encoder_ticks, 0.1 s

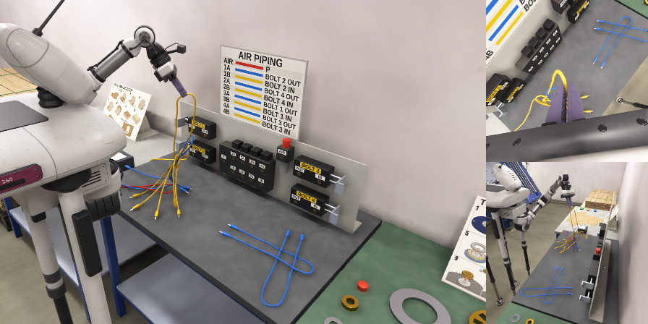R joints -79 114 46 93 -126 -96 4, 654 100 1341, 39 -34 -85, -65 -76 0, 5. Torso joints 648. Base. Camera -150 -853 1705, 69 57 -46, 65 -76 4
1149,3343,2575,3105,611,951,2094,5,648,0,0,2048

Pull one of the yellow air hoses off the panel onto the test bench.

1148,3342,2574,3104,611,951,2095,0,649,0,0,2048
